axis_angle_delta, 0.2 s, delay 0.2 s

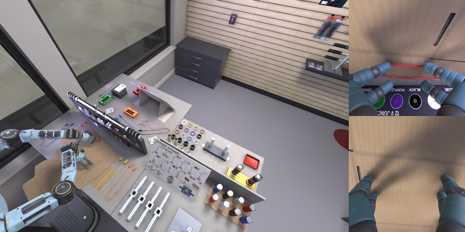R 483 -36 794, 1 0 -100, 6 100 0, 112, tips 18 -68 130, 19 68 130, -19 67 131, -19 -68 130. L 660 72 793, 47 -3 -88, 6 100 0, 48, tips 19 32 115, 19 -32 116, -19 -32 115, -19 32 116. Base. Camera 481 -839 1930, 53 31 -79, 53 -85 3

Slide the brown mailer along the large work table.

right position: -2.2 0.2 -0.5; rotation: 0.00 0.07 1.00 4.1; gripper: 10.3; thumb: 0.2 0.4 0.2; index: 0.0 -0.4 0.2; middle: 0.0 -0.4 0.1; ring: 0.0 0.4 0.2
left position: 1.6 0.1 -0.2; rotation: 0.17 -0.13 0.98 2.3; gripper: 4.9; thumb: 0.0 0.1 0.0; index: 0.0 0.0 0.0; middle: 0.0 0.0 0.0; ring: 0.0 0.0 0.0
